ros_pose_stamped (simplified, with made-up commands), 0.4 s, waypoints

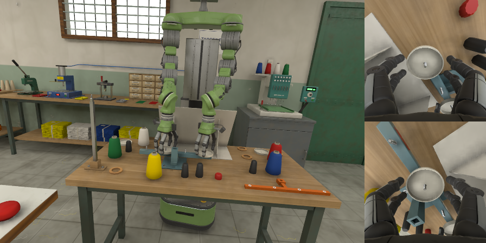R 563 -78 69, -1 0 -100, -93 38 0, 86, tips 19 -51 147, 18 51 147, -18 51 147, -18 -51 146. L 537 120 74, 0 0 -100, 93 -38 0, 86, tips 19 51 146, 18 -51 147, -18 -51 147, -18 51 147. Base. Camera 1458 158 452, -95 -17 -25, -19 98 6
right_pose: {position: {x: 0.5633, y: -0.0782, z: 0.0691}, orientation: {x: 0.557, y: -0.830, z: 0.000, w: 0.003}}
right_gripper: {position: 0.0857}
right_thumb: {thumb_x: 0.0185, thumb_y: -0.0510, thumb_z: 0.1466}
right_index: {index_x: 0.0184, index_y: 0.0508, index_z: 0.1467}
right_middle: {middle_x: -0.0184, middle_y: 0.0510, middle_z: 0.1466}
right_ring: {ring_x: -0.0184, ring_y: -0.0508, ring_z: 0.1464}
left_pose: {position: {x: 0.5370, y: 0.1202, z: 0.0736}, orientation: {x: 0.830, y: 0.558, z: 0.000, w: 0.002}}
left_gripper: {position: 0.0860}
left_thumb: {thumb_x: 0.0187, thumb_y: 0.0513, thumb_z: 0.1465}
left_index: {index_x: 0.0184, index_y: -0.0507, index_z: 0.1469}
left_middle: {middle_x: -0.0184, middle_y: -0.0509, middle_z: 0.1468}
left_ring: {ring_x: -0.0184, ring_y: 0.0507, ring_z: 0.1470}
base: {forward: 0.0000, left: 0.0000, turn_left: 0.000}

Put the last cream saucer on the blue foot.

right_pose: {position: {x: 0.5644, y: -0.1277, z: 0.1220}, orientation: {x: 0.515, y: -0.857, z: 0.000, w: 0.003}}
right_gripper: {position: 0.0864}
right_thumb: {thumb_x: 0.0185, thumb_y: -0.0515, thumb_z: 0.1465}
right_index: {index_x: 0.0184, index_y: 0.0515, index_z: 0.1466}
right_middle: {middle_x: -0.0184, middle_y: 0.0518, middle_z: 0.1466}
right_ring: {ring_x: -0.0184, ring_y: -0.0509, ring_z: 0.1465}
left_pose: {position: {x: 0.5314, y: 0.1932, z: 0.1193}, orientation: {x: 0.794, y: 0.607, z: 0.001, w: 0.001}}
left_gripper: {position: 0.0865}
left_thumb: {thumb_x: 0.0187, thumb_y: 0.0518, thumb_z: 0.1465}
left_index: {index_x: 0.0184, index_y: -0.0511, index_z: 0.1469}
left_middle: {middle_x: -0.0184, middle_y: -0.0513, middle_z: 0.1467}
base: {forward: 0.0000, left: -0.0001, turn_left: 0.000}
